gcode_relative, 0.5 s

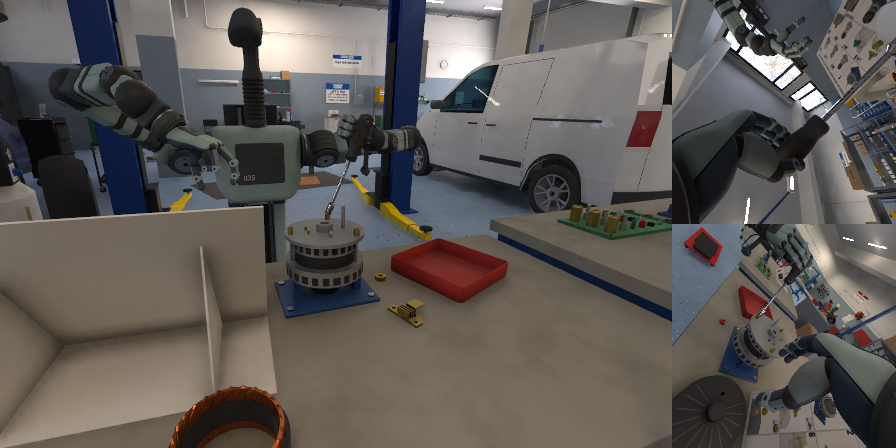R 483 -123 243, 9 19 -98, 41 89 21, 57, tips 13 5 105, 20 75 106, 5 74 106, -8 34 55. L 489 173 327, 100 -9 -1, 8 92 -39, 26, tips 12 -18 104, 18 -57 105, 4 -58 105, -10 -57 102. Base. Camera 1184 -107 384, -90 30 -33, 31 95 1

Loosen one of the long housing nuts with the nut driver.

T1 G91 G1 X0.0 Y0.1 Z0.0 A0.0 B0.0 C0.0 S56.9
T2 G91 G1 X0.7 Y-22.1 Z6.9 A7.2 B-0.6 C-2.0 S11.6
